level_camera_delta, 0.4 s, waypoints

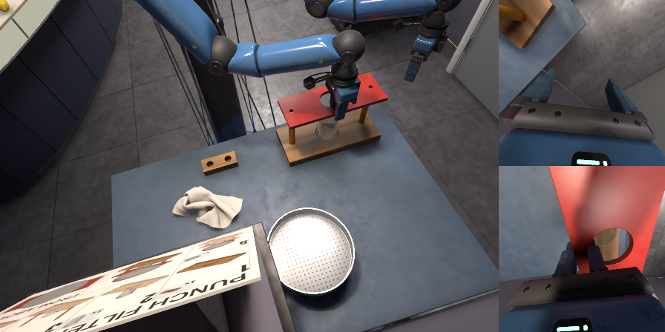R 165 705 604, 0 100 0, -26 0 97, 24. L 434 714 768, 0 100 0, 59 0 81, 94. Base. Camera 886, -11 84 53, 99 13 0

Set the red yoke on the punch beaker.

R501509500501500501488 L500500500 B500500500
